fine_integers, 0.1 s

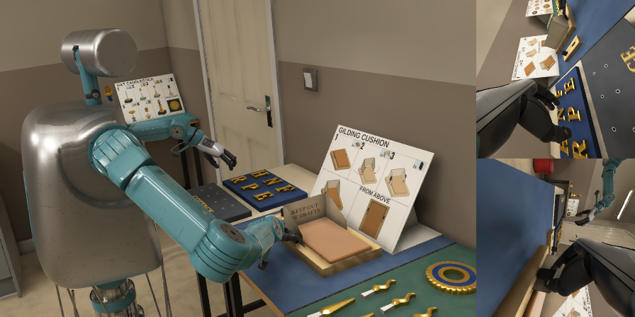R 499 -174 862, 81 10 -58, -2 99 14, 8, tips 15 29 124, 16 60 125, 7 44 63. L 515 306 935, 44 25 -86, -55 83 -4, 50, tips 15 -14 125, 21 -79 126, 4 -79 126. Base. Camera -104 -1216 1519, 39 86 -32, 89 -44 -11
49908,-17404,86180,542,21924,1727,800,1525,2932,12383,1554,6038,12503,661,4426,6278,51459,30644,93502,-7654,25039,1552,4993,1479,-1396,12469,2102,-7892,12564,426,-7887,12555,0,0,0

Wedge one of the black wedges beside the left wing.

50136,-17065,86107,455,22414,412,0,1721,4796,11790,1839,4281,11838,650,4425,6350,51457,30650,93496,-7655,25039,1551,5015,1489,-1375,12469,2099,-7897,12561,430,-7837,12544,0,3,0
